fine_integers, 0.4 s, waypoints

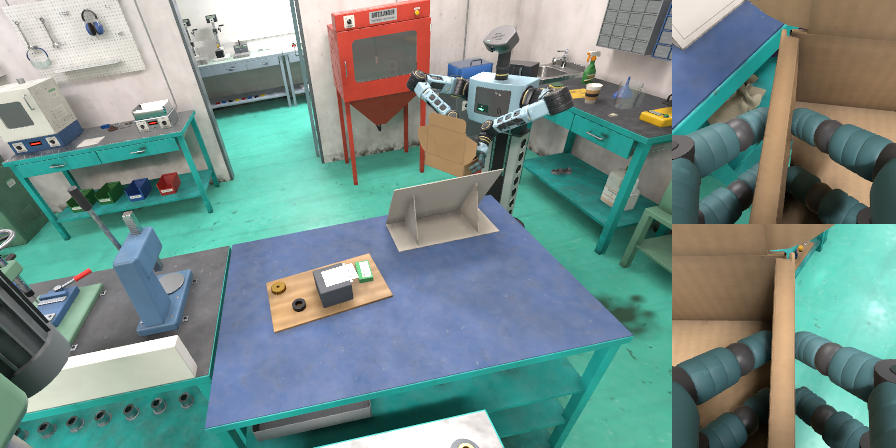R 499 -75 86, 73 1 -68, 1 -100 0, 3, tips 19 -9 128, 19 10 128, -19 10 128, -19 -9 128. L 502 153 85, 77 8 -63, 10 -99 -1, 3, tips 19 9 127, 19 -11 129, -19 -13 129, -19 7 127. Base. Camera 1871 990 936, -45 -68 -58, -77 62 -13
49928,-7513,8582,-28743,-69,-12510,348,1930,-924,12794,1857,1044,12843,-1857,1010,12849,-1857,-934,12794,50189,15260,8472,-27872,-1369,-13291,349,1900,898,12700,1857,-1071,12876,-1857,-1276,12886,-1857,661,12664,0,0,0

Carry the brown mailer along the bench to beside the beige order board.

49957,-7555,8576,-28686,-100,-12566,0,1932,281,12190,1757,-1260,11541,-1957,-1372,11441,-1957,1268,11397,50231,15154,8463,-27907,-1406,-13214,0,1942,-112,12286,1757,1228,11573,-1957,1321,11387,-1957,-1436,11267,9283,-6810,578
